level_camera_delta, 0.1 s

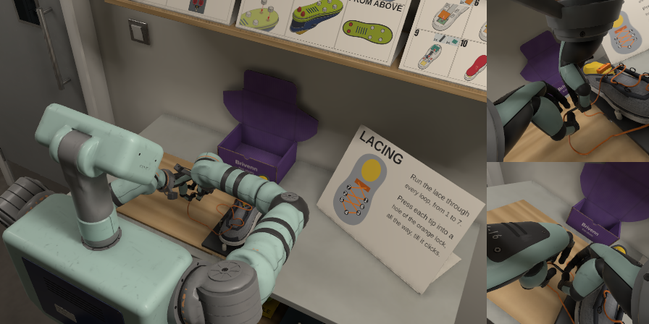R -122 1034 1032, -36 93 -6, 45 23 86, 0, tips 15 32 90, 16 43 91, 6 38 53. L -137 1031 1043, 38 92 2, -52 23 -82, 3, tips 14 -28 90, 15 -51 92, 6 -36 62. Base. Camera 1150, 0 65 76, 100 0 0

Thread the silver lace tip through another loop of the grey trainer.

R500500500t501505498i501494496 L501502499t501500500i500499500m500500500 B500500500
